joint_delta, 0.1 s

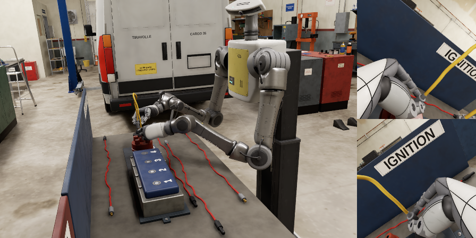R joints 5 13 -21 123 6 -52 88, 613 -116 148, 44 81 -39, 86 -50 -6, 4, tips 16 37 135, 19 64 135, 7 49 67, -11 47 60. L joints 10 14 -30 117 6 -45 91, 615 20 151, 31 -89 -34, -94 -34 3, 4, tips 16 -36 134, 17 -64 135, 7 -48 67, -11 -46 60. Torso joints 829. Base. Camera 772 1339 604, -24 -93 -29, -96 26 -5

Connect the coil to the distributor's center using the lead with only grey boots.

R523510489507491436498496t503520493i502480492m500500500r500500500 L530513485512492414496496t502482494i503520493m500500500r500500500 B500500500
